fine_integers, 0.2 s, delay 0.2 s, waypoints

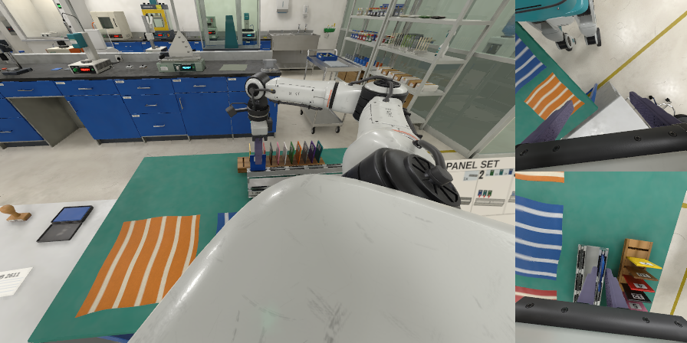R 361 -551 130, 0 0 -100, 53 -85 0, 18. L 405 173 338, 0 0 -100, 0 100 0, 128. Base. Head -62 42. Camera 109 -74 550, 35 -66 -67, -88 -47 0
36052,-55131,13042,-30176,-8734,12,1805,40548,17268,33783,-30,31410,-17,12800,0,0,0,-10824,7313

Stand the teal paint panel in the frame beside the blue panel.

36053,-55134,13747,-30163,-8732,15,1789,40529,17354,33779,-35,31407,-17,12800,-3,-1,-1,-10690,7313
